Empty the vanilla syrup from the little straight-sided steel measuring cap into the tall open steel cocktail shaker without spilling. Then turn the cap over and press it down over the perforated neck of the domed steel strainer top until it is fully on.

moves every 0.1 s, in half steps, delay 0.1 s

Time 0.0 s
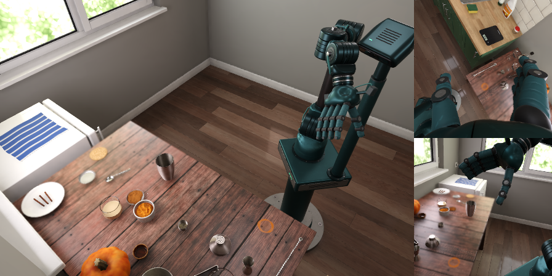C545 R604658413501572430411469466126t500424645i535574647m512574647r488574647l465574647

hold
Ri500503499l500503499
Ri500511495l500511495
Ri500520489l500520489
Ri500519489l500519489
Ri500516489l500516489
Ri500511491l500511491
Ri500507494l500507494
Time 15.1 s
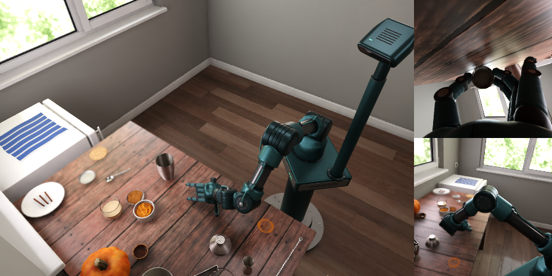C545 R487788456454561564412474461039t500469645i535583644m512527646r488526647l465580645

Rt500499500m500501500r500501500
Rt500498500m500502500r500502500l500501499
Rt500495500i500504497m500505500r500506500l500505497
Rt500492500i500511493m500508500r500509500l500513492
R499500502494498498500t500492500i500511493m500509500r500509500l500515491
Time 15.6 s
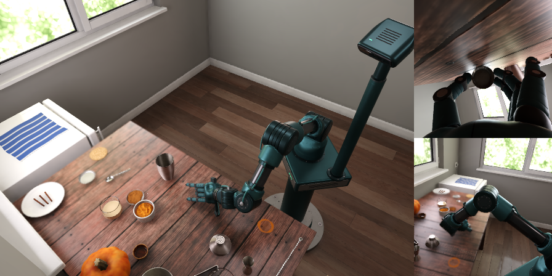C545 R487788456454561564412474461046t500466645i535586642m512530647r488530647l465583643

R499498502484498495500i500511492l500515490
R498496506468496489500t500494500i500507494l500510492
R498494509450492482500t500493500i500504497l500506495
R498492509438488478500i500504497l500503497
R500494510432484476500t500493500
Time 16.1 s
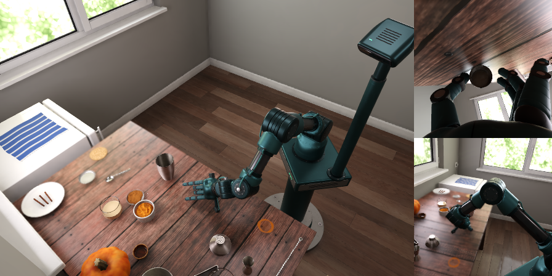C545 R486787456457579545411473463057t500462644i535597634m512538646r488537646l465599633

R500494510431484474500i500504496l500504496
R498496512431484474500i500504497
R496498512429484476500t500495500
R496500512429484476500t500498500
R496500512429484476500
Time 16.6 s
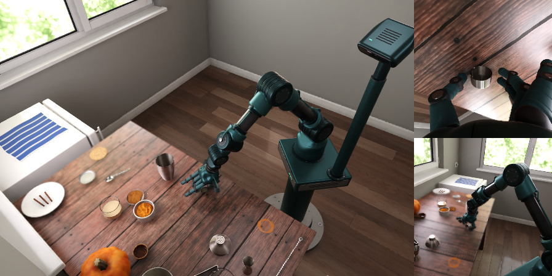C545 R486786457474596488410471467063t500457644i535602630m512538646r488537646l465599632

R496504512429484476500t500501500
R493506512427484476500
R494508511427484476500t500502500
R494510511429484476500t500502501
R494512511434484477500
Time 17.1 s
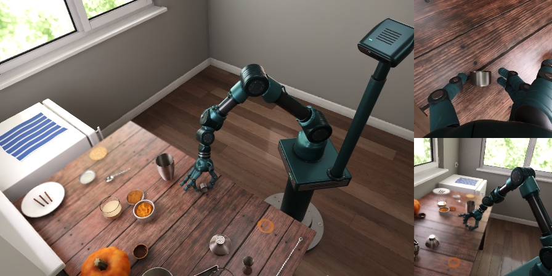C545 R486786458497576435408472472062t500458644i535602629m512538646r488537646l465599632

R495512509443486482500
R498510509457490486500t500501500
R499506504474494491500
R499504502485498496500
hold
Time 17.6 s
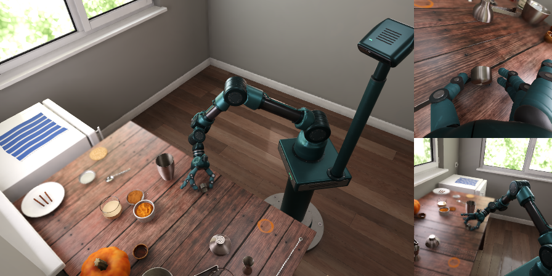C545 R485787459512548413407474473060t500459645i535602629m512538646r488537646l465599632

hold
R500502500
hold
hold
R502502501500496500500t500503500m500497500r500497500l500503497
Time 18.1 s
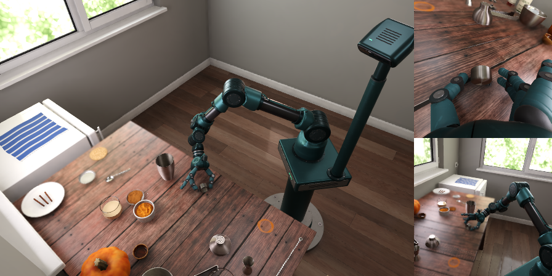C545 R485787460512546412407474474060t500460645i535602629m512538646r488537646l465599632

R503502503500494500500t500507500m500493500r500493500
Rt500510500m500490500r500490500
R502500501500498500500t500512500m500489500r500489500l500504496
Rt500512500m500489500r500489500
R500500500t500505499i500499500m500497499r500497499l500504497
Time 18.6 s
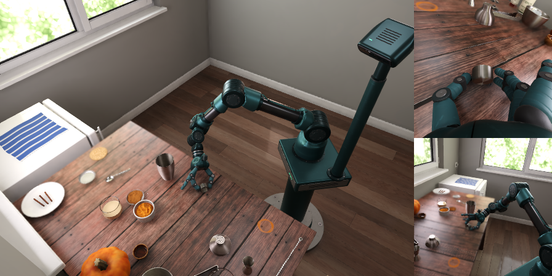C545 R486788460514546412408474471040t500469645i535602629m512527647r488527647l465598633

Rt500515496i500496504m500489497r500489497l500502498
Rt500527489i500494505m500479492r500480492l500498501
Rt500533485i500494505m500473490r500474490l500494505
Ri500492506l500494505
Rt500532486i500495503m500472490r500473490l500494505
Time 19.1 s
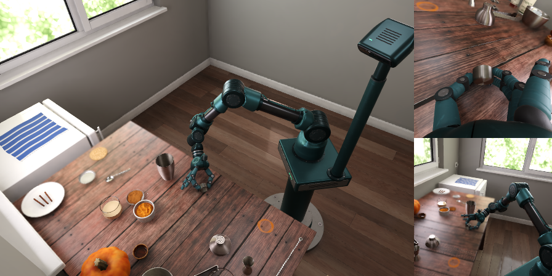C545 R486788460514546412408474471034t500473644i535593637m512525646r488525646l465597634

R500498500502500501500i500498501l500493505
R501486496503498503500
R504472485506496505500
R507460467514490514500
R512452448522484523500i500504498l500498501
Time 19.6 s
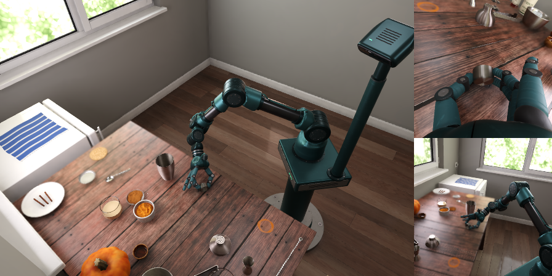C545 R486784458515549414409473469034t500473644i535585642m512525646r488525646l465589640

R517450426530478532500
R524452411537474540500l500497501
R526458402541472544500l500497502
R527462401543470545500i500499500l500496502
R527468398544470547500l500496502
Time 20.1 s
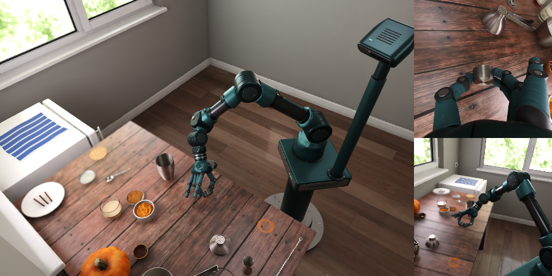C545 R491774439511575435429460442034t500473644i535588640m512525646r488525646l465585642

R525472399543472545500i500498501m500472489l500498501
R527476401543472545500i500496502l500497501
R527478401543470545500i500495503
R529482398543470545500
R528484399543472545500i500497501l500497501
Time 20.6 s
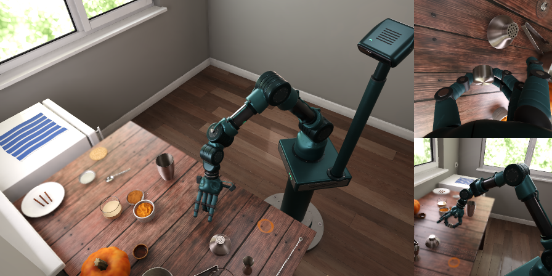C545 R497768414491594466464465414034t500473644i535583643m512525646r488525646l465580644

R528488399543472545500
R527492403541472544500
R527498413537474540500i500497501
R523502428531480535500
R516506449523486526500
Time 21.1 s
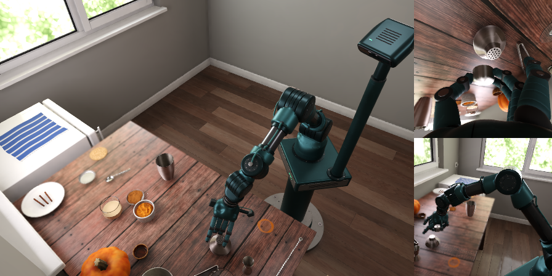C545 R504766392462592491495489401034t500473644i535579644m512525646r488525646l465578645

R509512466515492517500
R503510484508496509500
hold
hold
hold
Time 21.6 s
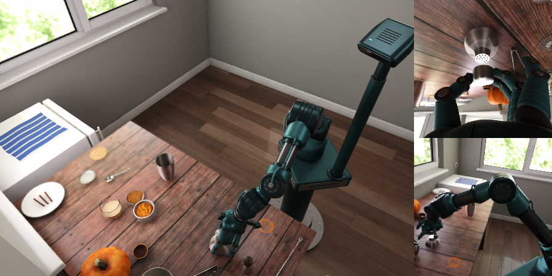C545 R505767386453588498501498400034t500473644i535578645m512525646r488525646l465578645

hold
hold
hold
R497502500
hold
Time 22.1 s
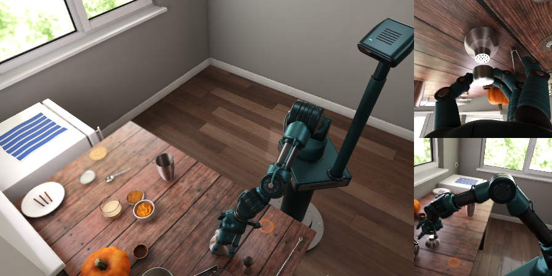C545 R505767386453588498501498400034t500473644i535578645m512525646r488525646l465578645

hold
hold
R502514501500500497500
R502528501
R500536503497500497500
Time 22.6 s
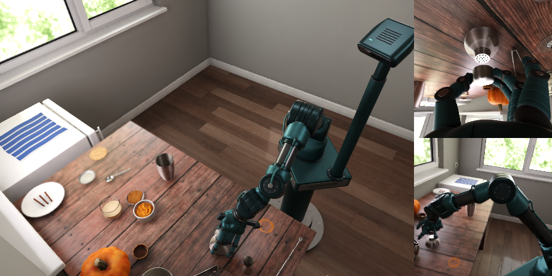C545 R505769387454589497501497400034t500473644i535578645m512525646r488525646l465578645

R500532500
R500528500
R501526498
R502524501
R502524501
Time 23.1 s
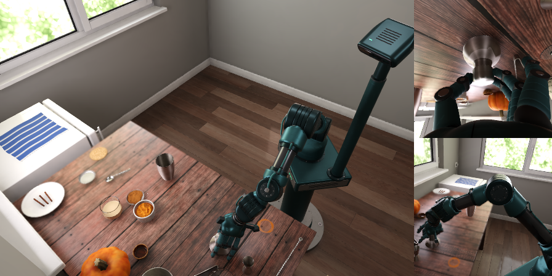C545 R505776387454589496501496400034t500473644i535578645m512525646r488525646l465578645

R500520500
R500518500
R500518500
R500524500
hold
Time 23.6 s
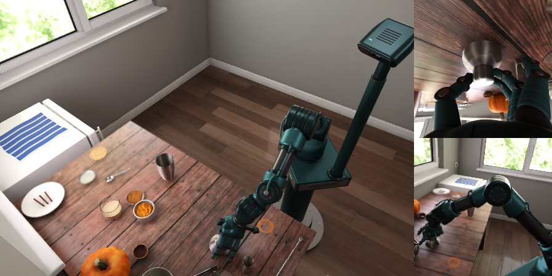C545 R505779387454589496501496400034t500473643i535578645m512525646r488525646l465578645

R500520500
R500514500t500532486m500473491
R500506500
R500500500
R500494500501500498500
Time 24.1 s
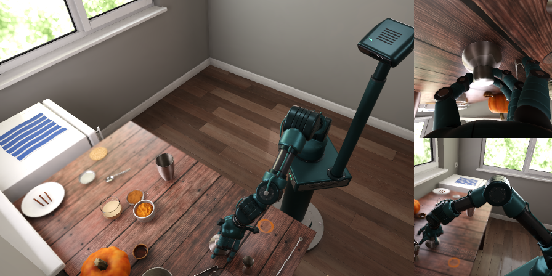C545 R505779387454589496501496400034t500473644i535578645m512525646r488524646l465578645

R500492500
R500490500
hold
hold
R500498500
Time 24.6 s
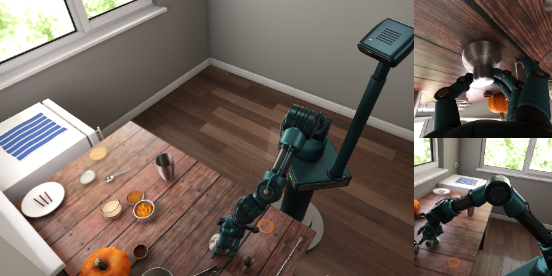C545 R505778387455589496501496400034t500473644i535578645m512525646r488525646l465578645

hold
hold
hold
hold
R501498498
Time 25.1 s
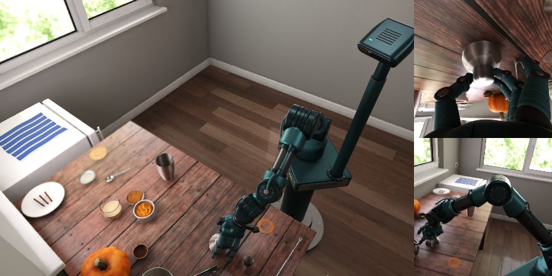C545 R505778387454589496501496400034t500473644i535578645m512525646r488525646l465578645

hold
hold
hold
R500508500
R500514500
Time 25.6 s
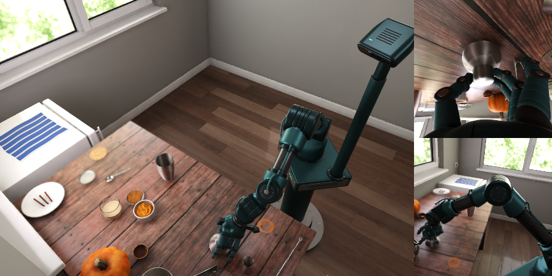C545 R505778386454589496501496400034t500473644i535578645m512525646r488525646l465578645

R500512500
hold
hold
Rt500517495m500485496r500486496
R502500501t500499500m500499500r500499500
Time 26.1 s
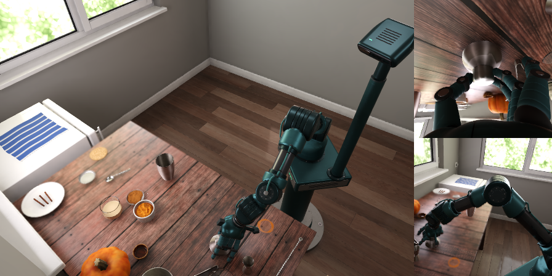C545 R505779386454589496501496400034t500473644i535578645m512526646r488525646l465578645

Rm500501500r500501500
hold
Rt500500499m500501500r500501500
R500498500
R500488500t500496500i500502499m500505500r500505500l500502499
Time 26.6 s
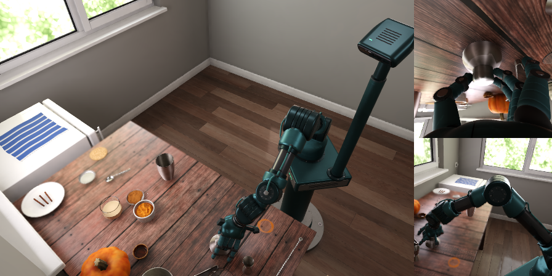C545 R505779387454589496501496400039t500470644i535578645m512528647r488527646l465578645

R500472500t500491501i500512494m500510500r500510500l500512494
R503452505t500488501i500517491m500511500r500512500l500517491
R505436512t500491501i500516490m500507500r500508500l500516490
R511422522i500511492l500512491
R515418533i500507494l500509493
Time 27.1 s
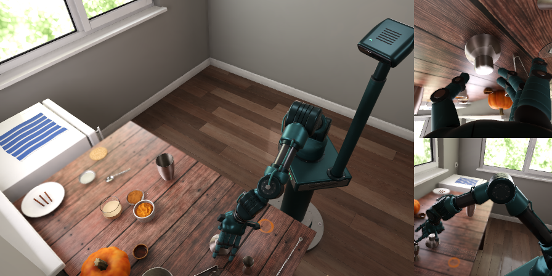C545 R506769388454589496501496400060t500461645i535595635m512538647r488538646l465594636

R516424537i500508493l500506495
R516438537l500503497
R514456527i500504496
R509470518l500504497
R504486508i500503497l500504496
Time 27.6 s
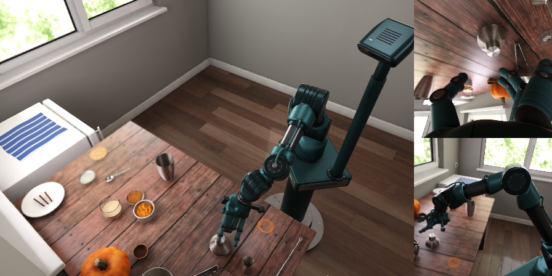C545 R510753396454589496501496400062t500459645i535600631m512539647r488539646l465599633

Ri500502498
Rl500501499
R500500500
hold
hold
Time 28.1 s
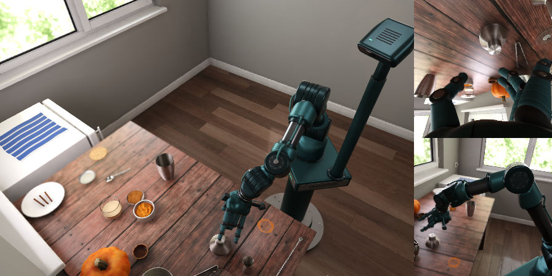C545 R510752397454589496501496400062t500459645i535599632m512539647r488539646l465603629

Ri500503498
hold
Ri500504497
hold
hold
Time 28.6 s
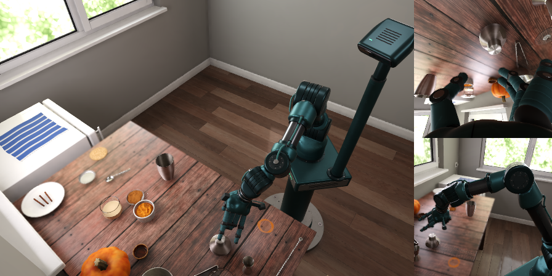C545 R510752397454589496501496400062t500459645i535602629m512539647r488539646l465603629

hold
hold
hold
Ri500502498
hold
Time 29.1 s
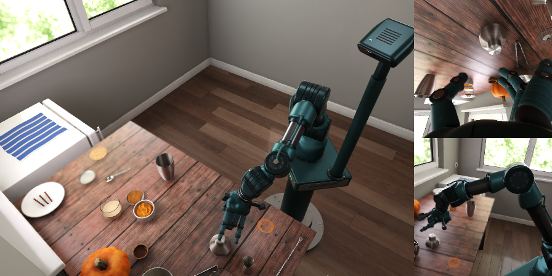C545 R510752397454589496501496400062t500459645i535601631m512539647r488539646l465603629

hold
hold
hold
hold
hold
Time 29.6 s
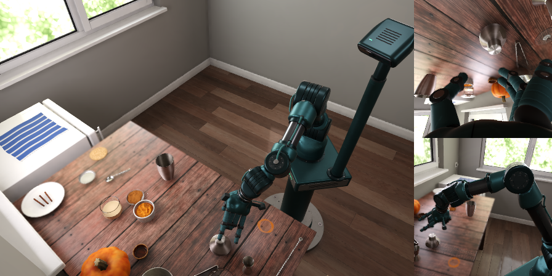C545 R510752397454589496501496400062t500459645i535601631m512539647r488539646l465603629

done
